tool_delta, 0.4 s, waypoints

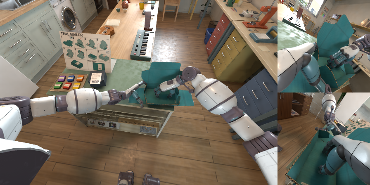R 182 679 446, -4 100 0, -100 -4 9, 55, tips 22 20 153, 30 96 155, 6 95 155. L 66 671 447, 90 38 -24, -27 3 -96, 119, tips 21 44 130, 30 -160 130, 6 -161 131. Base. Head 8 55. Camera 1504, 0 82 57, 100 0 0

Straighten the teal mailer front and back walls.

R501499514496500499501t498499500i500500501m500500500 L503498515516500493500t500500500i501500501m499500500 B500500500 E500499
